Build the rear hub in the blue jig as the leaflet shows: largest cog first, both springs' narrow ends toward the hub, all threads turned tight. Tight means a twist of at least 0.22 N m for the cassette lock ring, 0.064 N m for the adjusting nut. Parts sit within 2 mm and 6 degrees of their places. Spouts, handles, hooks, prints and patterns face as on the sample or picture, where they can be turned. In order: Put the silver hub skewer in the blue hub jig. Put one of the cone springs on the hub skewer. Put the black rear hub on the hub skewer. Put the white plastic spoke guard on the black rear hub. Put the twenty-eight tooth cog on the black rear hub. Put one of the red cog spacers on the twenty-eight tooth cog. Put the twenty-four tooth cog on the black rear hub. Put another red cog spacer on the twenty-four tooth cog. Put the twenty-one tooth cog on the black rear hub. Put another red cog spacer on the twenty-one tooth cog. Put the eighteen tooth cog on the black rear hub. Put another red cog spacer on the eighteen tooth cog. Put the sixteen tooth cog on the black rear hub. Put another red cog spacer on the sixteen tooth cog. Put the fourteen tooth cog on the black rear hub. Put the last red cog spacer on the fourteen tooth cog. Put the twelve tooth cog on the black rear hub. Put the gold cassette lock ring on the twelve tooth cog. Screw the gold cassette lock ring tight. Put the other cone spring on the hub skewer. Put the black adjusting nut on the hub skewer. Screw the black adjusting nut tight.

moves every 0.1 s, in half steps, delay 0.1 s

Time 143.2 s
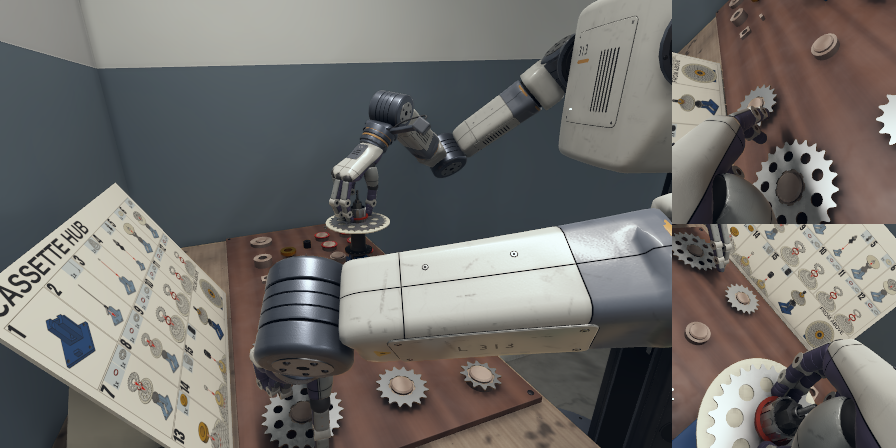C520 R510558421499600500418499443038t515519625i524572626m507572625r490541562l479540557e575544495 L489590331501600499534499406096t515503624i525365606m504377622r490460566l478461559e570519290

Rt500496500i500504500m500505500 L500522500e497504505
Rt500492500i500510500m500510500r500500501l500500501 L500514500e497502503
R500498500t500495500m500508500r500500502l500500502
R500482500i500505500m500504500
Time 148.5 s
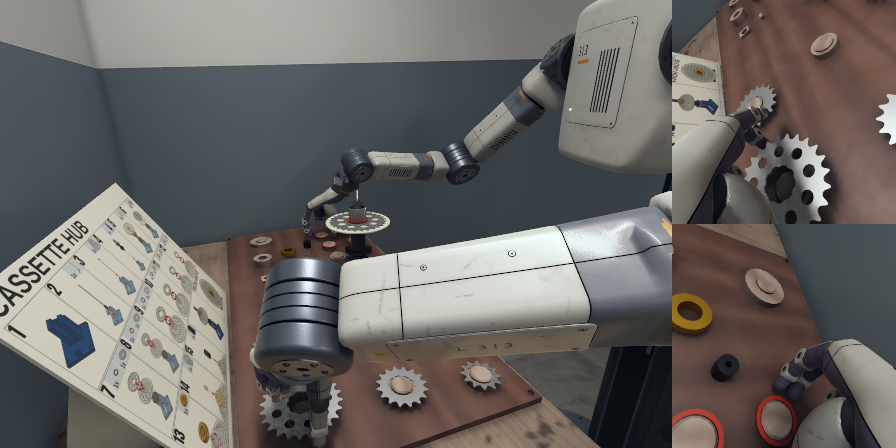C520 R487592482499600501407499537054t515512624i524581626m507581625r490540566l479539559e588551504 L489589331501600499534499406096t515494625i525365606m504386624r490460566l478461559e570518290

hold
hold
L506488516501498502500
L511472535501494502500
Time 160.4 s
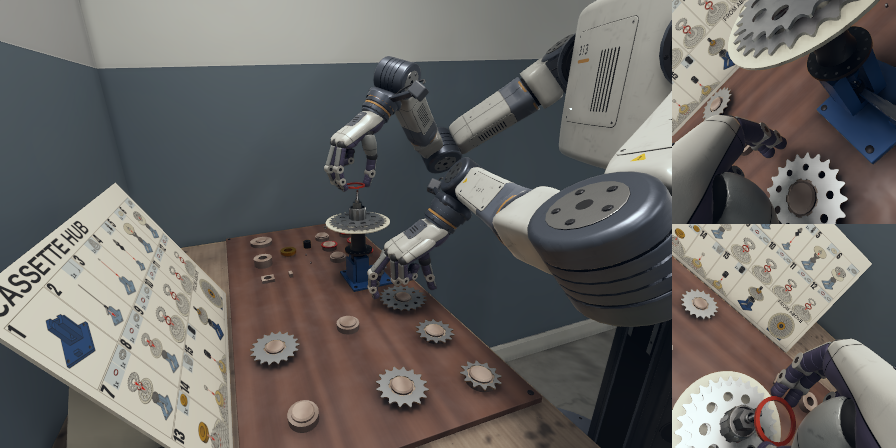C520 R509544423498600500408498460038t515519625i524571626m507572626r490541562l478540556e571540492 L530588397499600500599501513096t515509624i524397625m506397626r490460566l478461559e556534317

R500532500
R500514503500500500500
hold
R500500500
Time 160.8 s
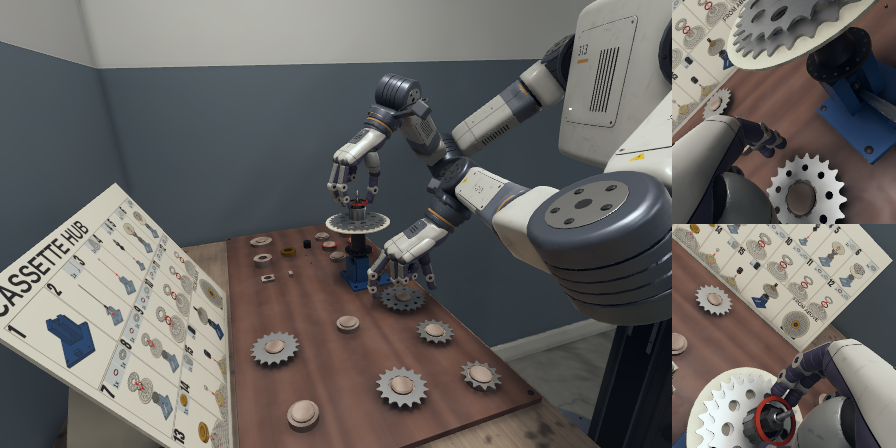C520 R510551421499600499409499459038t515519625i524571626m507572626r490541562l478540556e573544492 L530588397499600500599501513096t515509624i524397625m506397626r490460566l478461559e556533317

hold
R499502498501500502500 L500506500
R499508498503500500500 L498516501
R499510496503500500500 L500522500
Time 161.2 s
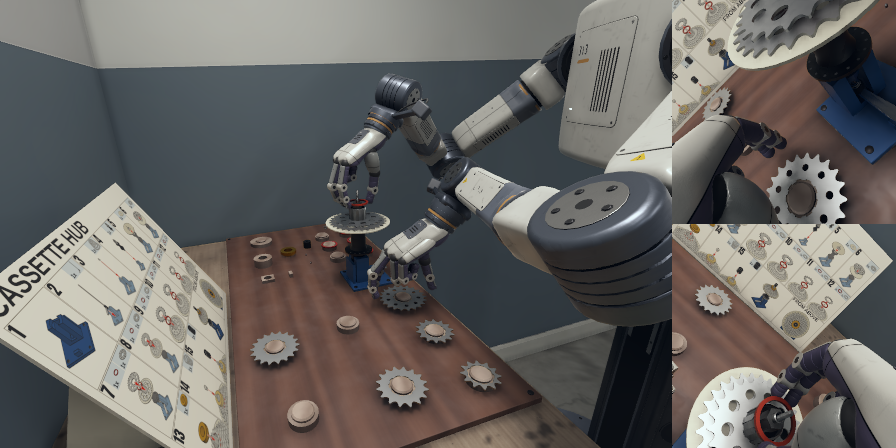C520 R510551421498600500409498459038t515519625i524571626m507572626r490541562l478540556e573544492 L529588397499600500599501513096t515509624i524397625m506397626r490460566l478461559e556534317

R500510497503500500500 L500524500
R500510497 L501518502
R500512500
R500516500
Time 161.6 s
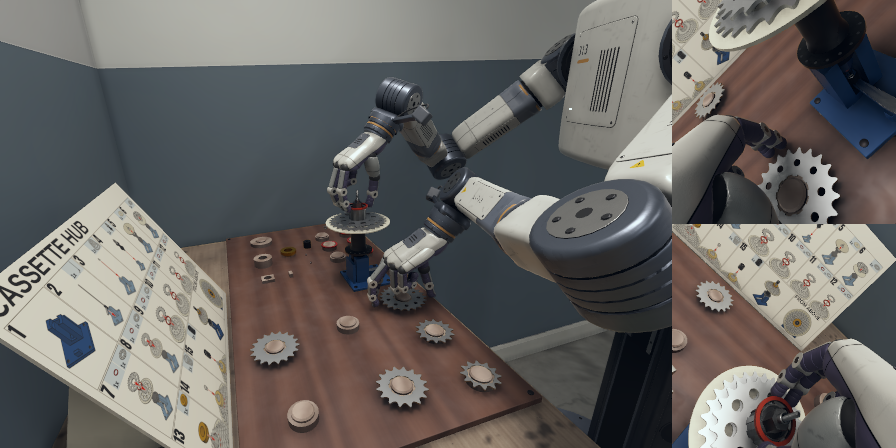C520 R510553421498600501409499459038t515519625i524571626m507572626r490541562l478540556e573544491 L529593397499600500599501513096t515509624i524397625m506397626r490460566l478461559e557535317

R500520500 L500500500
R500520500
hold
hold
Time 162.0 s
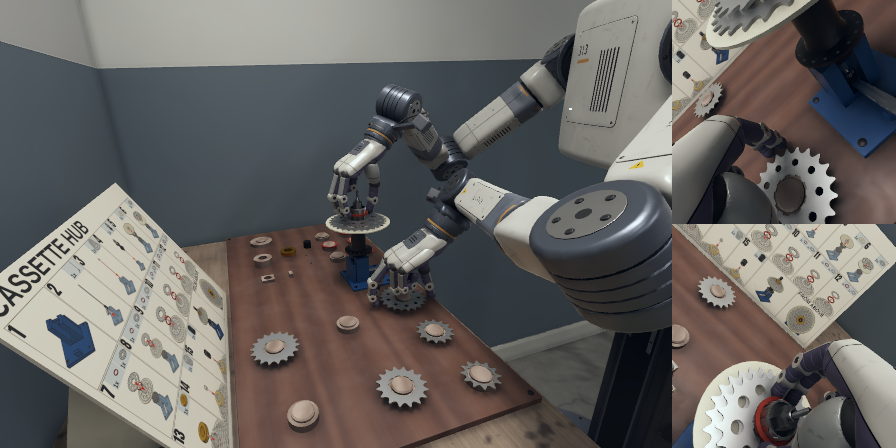C520 R510557421498600502409499458038t515518625i524571626m507572626r490541562l478540556e575546491 L529593397499600500599501513096t515509624i524397625m506397626r490460566l478461559e557536317

hold
Rt500504500i500498500 Lt500494501i500506501m500504500
Rt500501500i500499500m500499500
Rt500499500i500501500m500501500 Lt500495500i500506500m500504500
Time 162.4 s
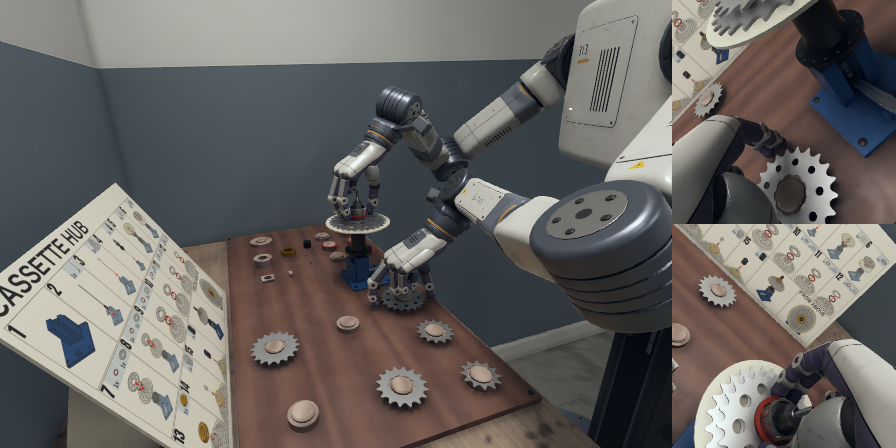C520 R510557421498600501409499458038t515518625i524571626m507572626r490541562l478540556e575546491 L529593397499600500599501513095t515508624i523399625m506398626r490460566l478461559e557535317

Rt500497500i500503500m500504500 Lt500497500i500503500m500504500
Rt500495500i500505500m500506500 Lt500502500i500498500m500505500
Rt500493500i500509500m500509500r500500502l500500501 Lt500502500
Rt500496500l500500502 Lm501500500
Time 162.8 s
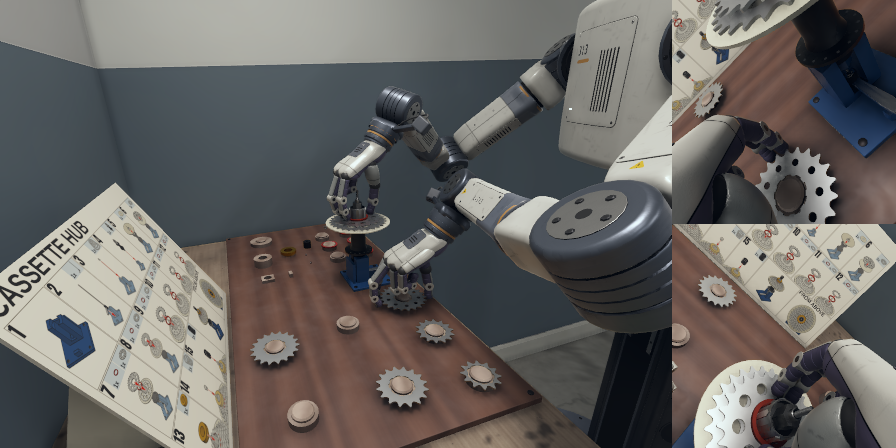C520 R510557421498600501409499459044t515516625i524574626m507575626r490541562l478540556e575546492 L529593397499600500599501513086t515504625i524403626m506403625r490460566l478461559e557535317

Rl501499503 Lt500493501i500504500m500502500
Rm500501500r500500502 Lt500486502i500508501m500505500r500500497l501500498
Rt500501500 Lt500481502i500509501m500508500
Rr500500502 Lm500509500r500500497l501500497
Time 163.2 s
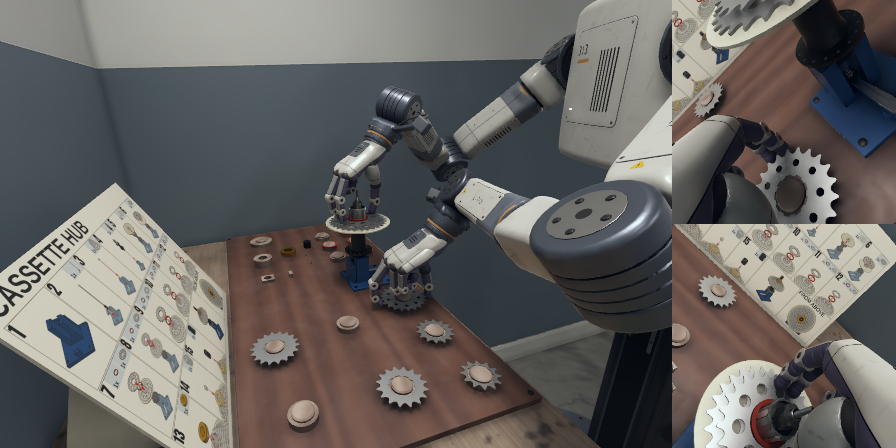C520 R510557421498600501409499459055t515511625i524581626m507582626r490541564l479539559e575546492 L529593397499600500599501513084t515503625i524404626m506404625r490460565l479461559e557535317

Lt501484501i499508501r500500497
Ll501500498
Lr500500497l500500498
R500498500 Lm500509500r500500497l500500498
R500484500e490488503
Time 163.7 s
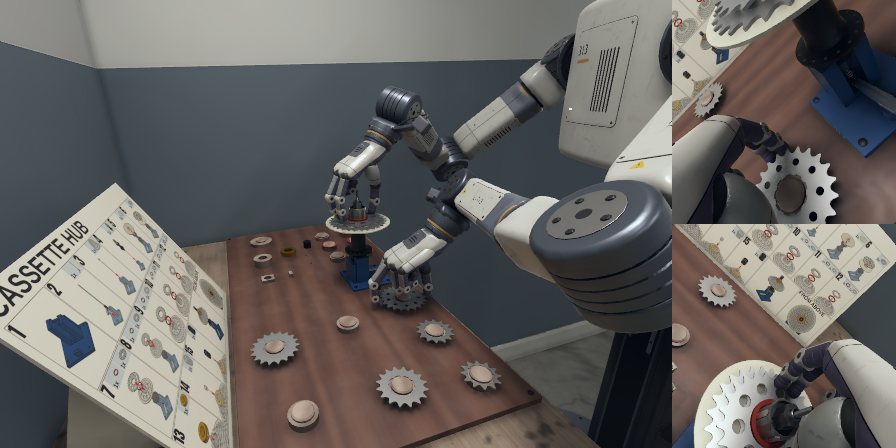C520 R510557421498600501409499459054t515512625i524581626m507582626r490541566l479539560e575546492 L529593397499600500599501513082t515502625i524404626m506404625r490460560l479460555e557535317

R500464500 Lr500499497l500499498
R500438500
R501420507
R506432539500502500500 Lr499499499l500499498
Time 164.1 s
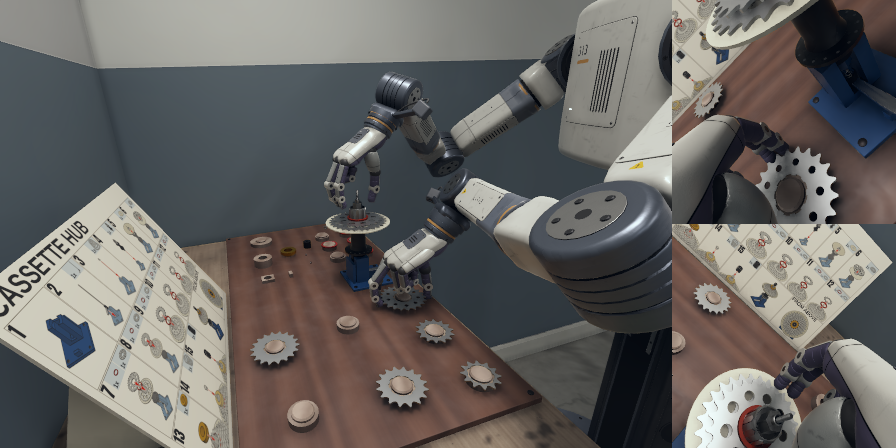C520 R510548421498600501409499459054t515512625i524581626m507582626r490541566l479539560e572542492 L529593397499600500599501513082t515502625i524404626m506404625r490459557l479460553e557536317

R513464575500504500500
R518494600499506498500
R518518602499506498500 Lt500484501r500498499
R515550587499506498500
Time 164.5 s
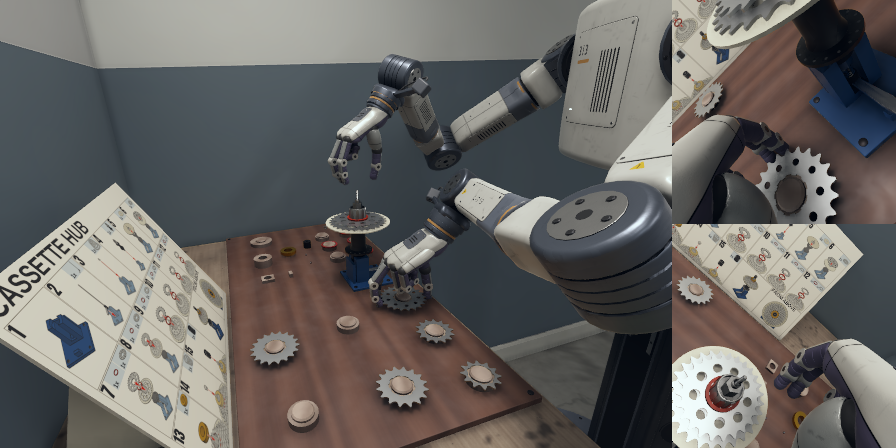C520 R512542436498600501408499461054t515512625i524581626m507582626r490541566l479539560e573539499 L529593397499600500599501513082t515502625i524404626m506404625r490458556l478459551e557536317

R511578564500506500500
R509598545500506500500
R505604535500506500500
R505604527497506500500
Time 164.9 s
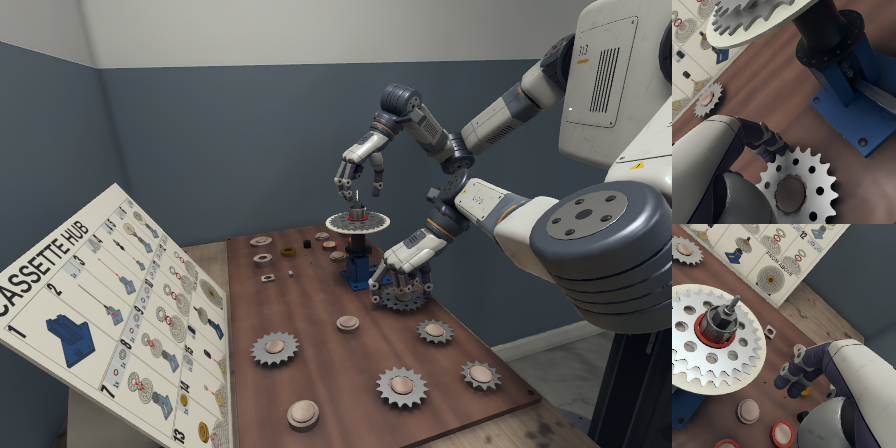C520 R515558448499600500406499465054t515512625i524582626m507582626r490541566l479539560e587545510 L529593397499600500599501513082t515502625i524404626m506404625r490457556l478459551e557536317

R504598523498506501500
R504580517500506500500
R502560512500504500500
R501530504
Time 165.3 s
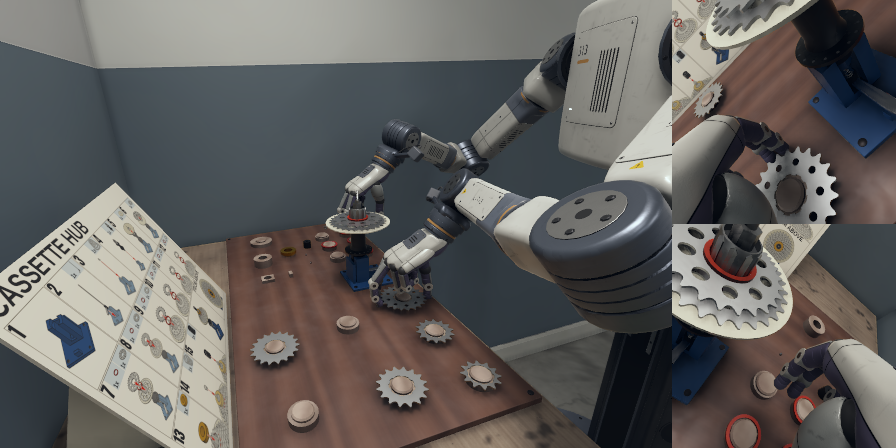C520 R515576453499600500405499469054t515512625i524582626m507582626r490541566l479539560e598551513 L529593397499600500599501513082t515502625i524404626m506404625r490457556l478459551e557536317

R501512502
hold
hold
Lt499485501m501509500
hold
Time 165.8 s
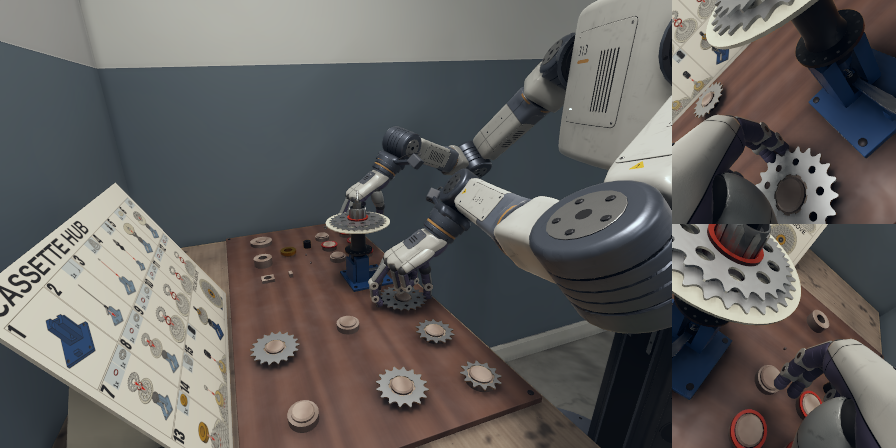C520 R515578453498600500405498469054t515512625i524582626m507582626r490541566l479539560e600552513 L529593397499600500599501513082t515502625i524404626m506404625r490457556l478459551e557536317

L500494500
L500488500
L500480500
L500478500
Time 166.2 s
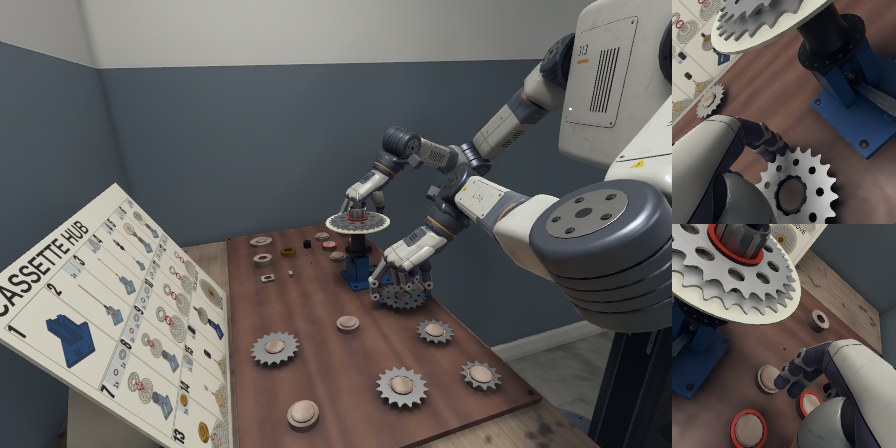C520 R515578453498600500405498469054t515512625i524582626m507582626r490541566l479539560e600552513 L529591397499600500599501513082t514502625i524405626m507405625r490457556l478459551e557535317

L500484500
hold
hold
L500480500500502500500
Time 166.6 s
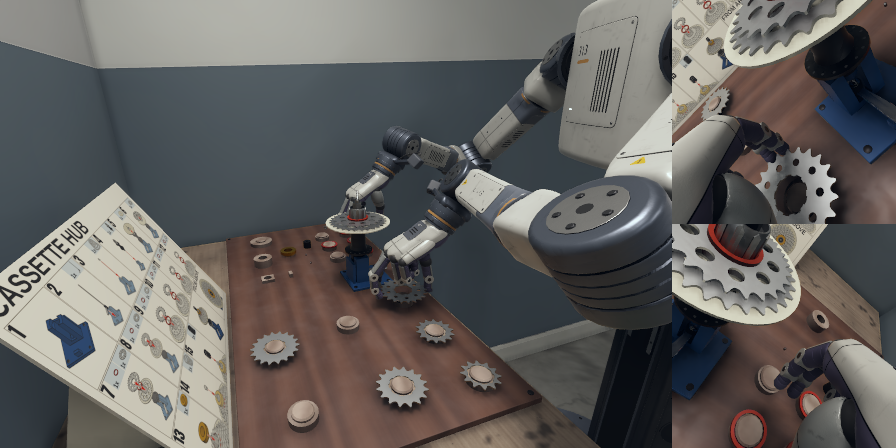C520 R515578453498600500405498469054t515512625i524582626m507582626r490541566l479539560e600552513 L529589397499600500599501513082t514502625i524405626m507405625r490457556l478459551e557534317

L500456500500504500500t501484501m500509500e488476495
L500424500498508501500e481462493
L500404500498512501500e477454491
L500392500500514500500e478450492
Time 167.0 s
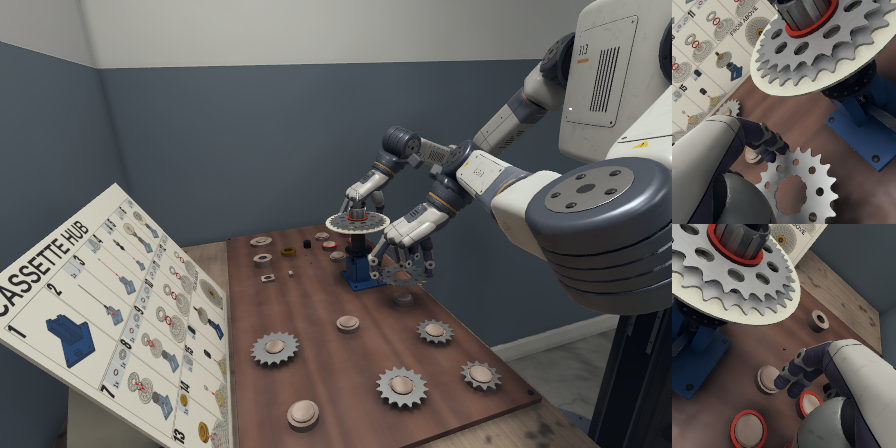C520 R515578453498600499405498469054t515512625i524582626m507582626r490541566l479539560e600552513 L529578397498600499600502509082t514502625i524405626m507405626r490457556l478459551e554530316

L498386501499514498500e476448494
L498386501499514498500e477446498
L497386503499514498500e477444501
L495388507500514500500e477444506
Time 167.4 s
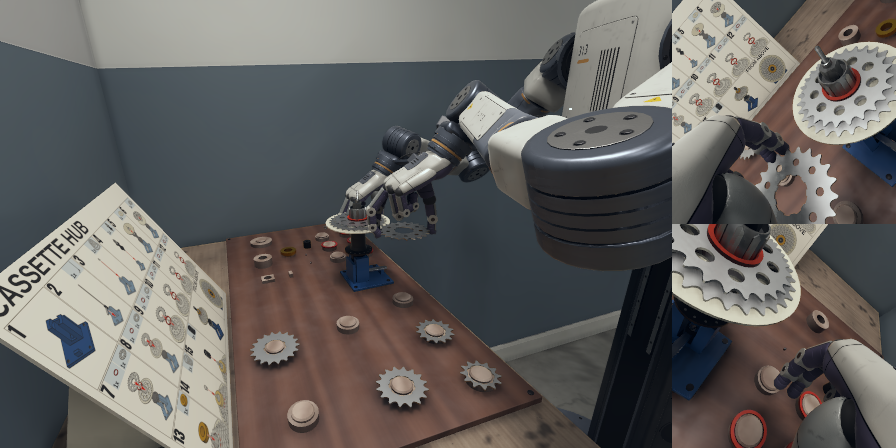C520 R515578453498600500405498469054t515512625i524582626m507582626r490541566l479539560e600552513 L529555397499600499600501499082t515502625i524405626m507405626r490457556l478459551e550520315

L492386512498516501500e473436512
L485390520498516501500t502485502e471414512
L476396528499516498500e473416517
L460412546499518498500e474436537
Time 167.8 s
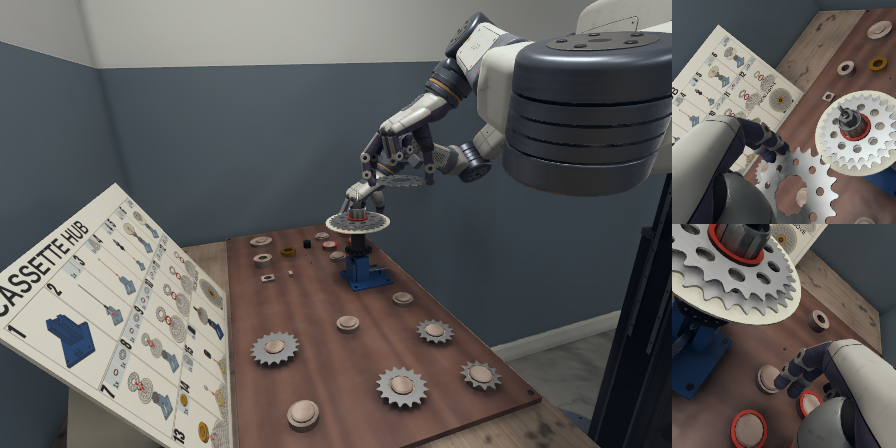C520 R515578453499600500405498469054t515512625i524582626m507582626r490541566l479539560e600553513 L527533400498600499599502488082t515502625i524405626m507405626r490457556l478459551e545507316

L449438564500518500500e474462553
L438478575498518501500
L435518578498516501500
L446558566500516500500
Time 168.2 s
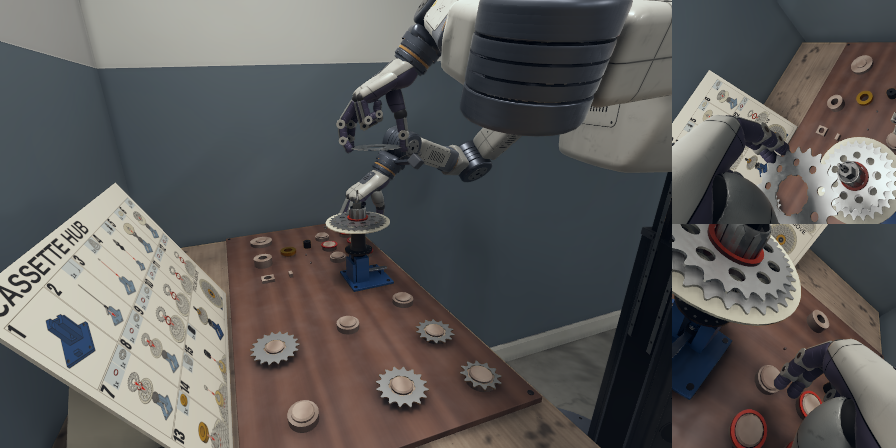C520 R516578453498600500405498469054t515512625i524582626m507582626r490541566l479539560e600552513 L517523413498600497597501476082t516502625i524405626m507405626r490457556l478459551e540497325

L465588545500516500500t499484501
L483604520495514504500
L495606507491510505500
R500500500 L501590502491504505500
